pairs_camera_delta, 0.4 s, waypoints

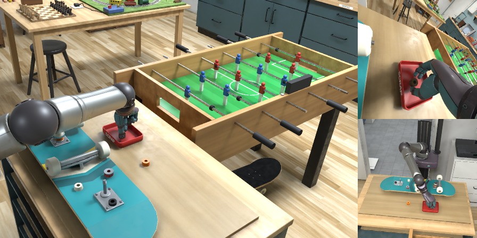R -201 44 1322, -6 85 52, -3 -52 85, 31, tips 15 24 125, 24 70 126, 6 70 125, -10 40 65, -22 40 57. Camera 774, 6 -85 -52

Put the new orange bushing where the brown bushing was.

position x=+32 y=-1 z=-53 rotation rx=-0.8 ry=+10.3 rz=+6.3 grip=-1 thumb thumb_x=+0 thumb_y=+0 thumb_z=+0 index index_x=+0 index_y=+0 index_z=+0 middle middle_x=+0 middle_y=+1 middle_z=+0 ring ring_x=+0 ring_y=+0 ring_z=+1 little little_x=+0 little_y=+0 little_z=+1
